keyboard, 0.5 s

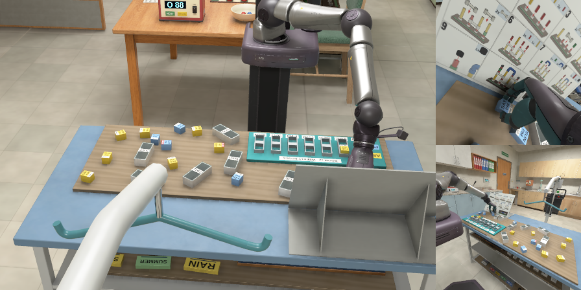R 419 998 1249, 0 100 0, -27 0 -96, 24, tips 15 26 125, 24 65 126, 7 66 125, -10 40 66, -21 39 59. Base. Camera 1037, 0 55 83, 100 0 0

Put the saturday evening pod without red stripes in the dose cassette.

> a9 r40 w11 e3 x17 thumb 1 11 -3 index -1 -5 -1 middle -1 -4 -1 ring 0 0 -6 little 1 1 -4
